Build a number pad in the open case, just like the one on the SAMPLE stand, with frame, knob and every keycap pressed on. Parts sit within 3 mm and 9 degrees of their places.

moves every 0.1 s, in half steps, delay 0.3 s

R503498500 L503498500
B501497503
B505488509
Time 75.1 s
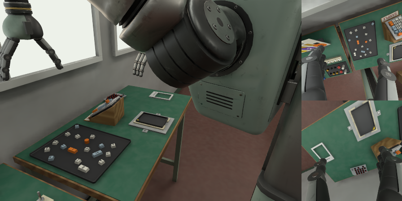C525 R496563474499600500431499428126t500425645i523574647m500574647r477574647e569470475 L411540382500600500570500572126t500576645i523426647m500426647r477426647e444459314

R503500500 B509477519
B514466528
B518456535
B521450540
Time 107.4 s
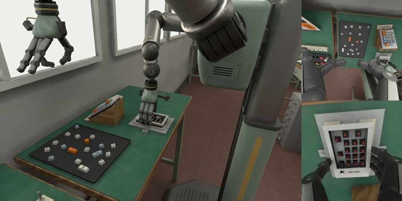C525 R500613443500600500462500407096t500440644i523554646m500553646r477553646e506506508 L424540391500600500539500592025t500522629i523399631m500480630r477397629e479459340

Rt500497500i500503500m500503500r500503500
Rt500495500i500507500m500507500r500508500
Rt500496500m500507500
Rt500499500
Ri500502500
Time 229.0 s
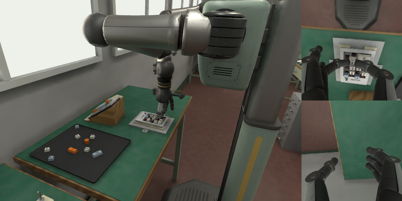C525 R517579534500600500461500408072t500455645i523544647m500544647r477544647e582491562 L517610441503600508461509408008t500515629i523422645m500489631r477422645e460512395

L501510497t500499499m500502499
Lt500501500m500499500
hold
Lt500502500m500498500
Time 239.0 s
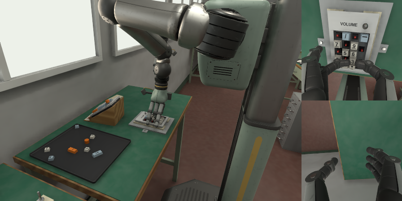C525 R517579534500600500461500408072t500455645i523544647m500544647r477544647e582490562 L512614442497600492539508592009t500516630i523422645m500490631r477412641e469496412

L501498497t500502500i500486492m500495500r500492494
L503490496t500501500i500483490r500492494
L503484496t500496500i500480486m500503500r500487490
L500484496504500498500t500493500m500505500
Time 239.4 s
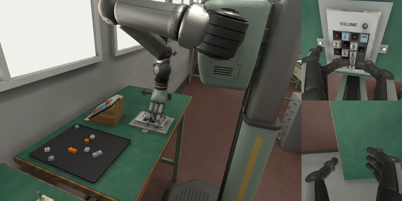C525 R517579534500600500461500408072t500455645i523544647m500544647r477544647e582490562 L512614442497600492539508592011t500517629i523421645m500488631r477412641e469496412

L499488494505500497500
L500492496t500495500m500505500
Lt500496500m500505500
Lt500496500m500505500
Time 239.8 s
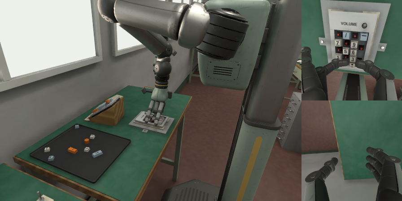C525 R517579534500600500461500408072t500455645i523544647m500544647r477544647e582490562 L512612442497600493539507592011t500516629i523400632m500487631r477400631e468495411

Lt500496499m500505499
L501500497t500495499
L501506497t500499498i500501501m500503498r500501500
L502510499t500498498i500505504m500504498r500503503
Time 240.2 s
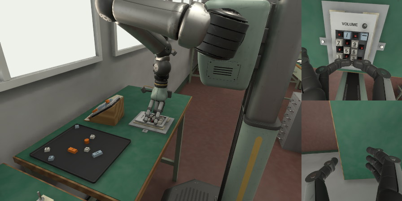C525 R517579534500600500461500408072t500455645i523544647m500544647r477544647e582490562 L512611441498600495539506592000t500510630i523397629m500493631r477398629e467494409

L500514500i500506505r500506505
L499514498i500506505r500506505
L501516497i500506505r500504503
L503518496t500498499i500506504m500505498
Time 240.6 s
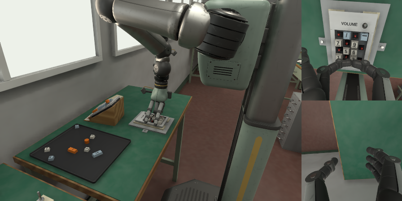C525 R517579534500600500461500408072t500455645i523544647m500544647r477544647e582490562 L512612441498600494539506592000t500509629i523398630m500494631r477399630e467495410

Lt500497499i500506504m500507497r500499499
Li500507504r500501500
L500512496500500500500i500507504r500502501
Li500507504
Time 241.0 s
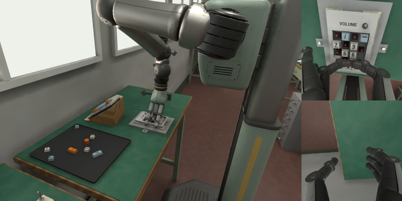C525 R517579534500600500461500408072t500455645i523544647m500544647r477544647e582490562 L512614442498600495539506592000t500508627i523406636m500494629r477407637e467497410

L499510494i500505503r500497498
L483498484500498500500t500502502i500498499m500501500
L460484468500496500500t500509503i500489493m500492502r500489492
L427476447500490500500t500513502i500484489m500485501r500485488
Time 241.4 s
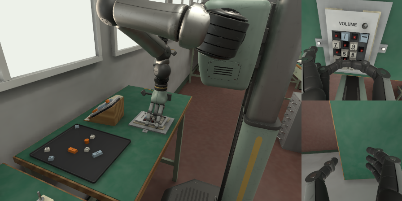C525 R517579534500600500461500408072t500455645i523544647m500544647r477544647e582490562 L512615442498600495539505592000t500508626i523414641m500495629r477413642e467497410

L406476430500486500500t500512501i500485489m500486501
L396480424500482500500i500491493
L396486424498482501500r500493494e478496368
L394490425498482501500r500496496e483524361
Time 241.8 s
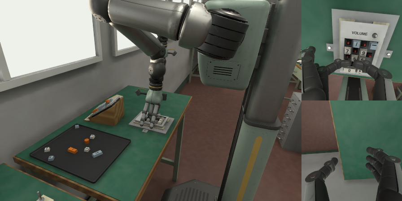C525 R517579534500600500461500408072t500455645i523544647m500544647r477544647e582490562 L503612436498600495535505593007t500514629i523407636m500489630r477407637e463494399

L394494425497480499500i500499499r500496496e493528372
L393498423498480501500r500499499e504528385
L393500423498482501500e511526399
L393500423498480501500
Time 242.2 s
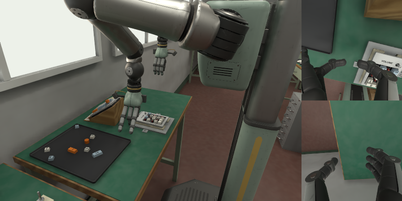C525 R517579534500600500461500408072t500455645i523544647m500544647r477544647e582491562 L480609420499600494522506597024t500522629i523398630m500480631r477399630e458493369

L395500427498480501500
L393502428498482501500
L391504427499482503500
L396506429499482503500e506522475
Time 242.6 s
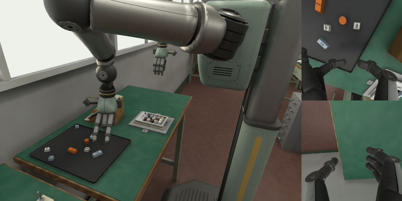C525 R517579533500600500461500408072t500455645i523544647m500544647r477544647e582491562 L456609403500600493508507599025t500522629i523397629m500480631r477397629e460498346

L397510426498480501500
L404514431498482501500
L415516441498486501500
L442516459499490503500
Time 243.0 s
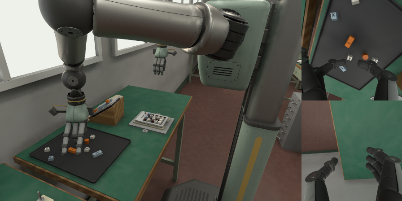C525 R517579533500600500461500408072t500455645i523544647m500544647r477544647e582491562 L432610387501600492494508600025t500522629i523397629m500480631r477398629e462500338

L467514478501492502500
L487508491
hold
hold
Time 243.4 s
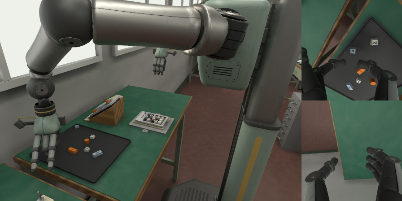C525 R517579533500600500461500408072t500455645i523544647m500544647r477544647e582490562 L414614375502600491483509598025t500522629i523397629m500480631r477398629e461504339

hold
L500514500
L498526501t500498500m500502500e495532513
L500526500t500495500m500505500e497532508
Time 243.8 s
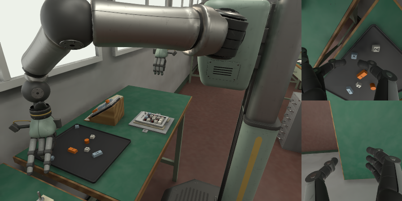C525 R517579533500600500461500408072t500455645i523544647m500544647r477544647e582490562 L412615373502600492481508598025t500522629i523397629m500480631r477398629e461505340

L500516500t500495500m500505500
Lt500496500m500505500
Lt500497500m500505500
L502498499t500497500m500505500
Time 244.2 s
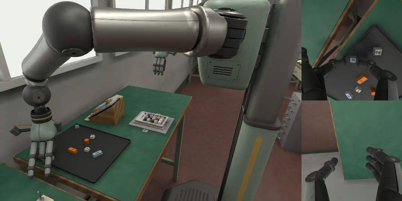C525 R517579533500600500461500408072t500455645i523544647m500544647r477544647e582490562 L411620374502600492481509598022t500521629i523397629m500481631r477398629e460509341

Lt500497500m500505500
Lt500496500m500505500
Lt500499500m500503500
Lt500499499i500501501m500503498r500501501
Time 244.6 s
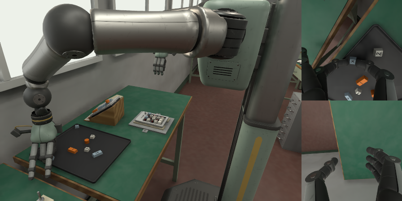C525 R517579533500600500461500408072t500455645i523544647m500544647r477544647e582490562 L411621374502600492481508598012t500517629i523397629m500487631r477398629e460510341

Lt500498497i500505504m500506496r500505504
Li500506505r500506505
L502498499t500496498i500506505m500507497r500506505
L504492500t500495498i500506505m500507497r500506505
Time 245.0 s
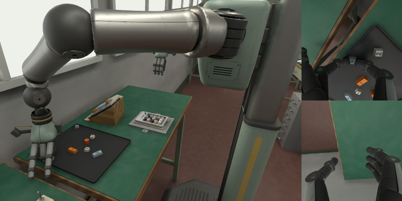C525 R517579533500600500461500408072t500455645i523544647m500544647r477544647e582490562 L411620374502600492481509598009t500516630i523397629m500489632r477398629e460510341

L513478503i500506505r500506505
L526464507500504500500i500507505m500507496r500507505
L562454521500510500500i500507504
L597452539498516501500i500507504
